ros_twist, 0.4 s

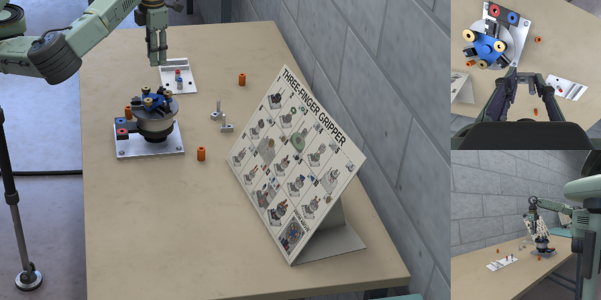R 623 42 208, 0 0 -100, -56 83 0, 34. Base. Camera 923 -1683 1139, -5 81 -58, 100 8 3

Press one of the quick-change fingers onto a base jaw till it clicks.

twist: {linear: {x: 0.068, y: -0.219, z: -0.007}, angular: {x: -0.01, y: -0.01, z: 0.31}}
gripper: {position: 0.026}
cmd_vel: {linear: {x: 0.000, y: 0.000}, angular: {z: 0.000}}
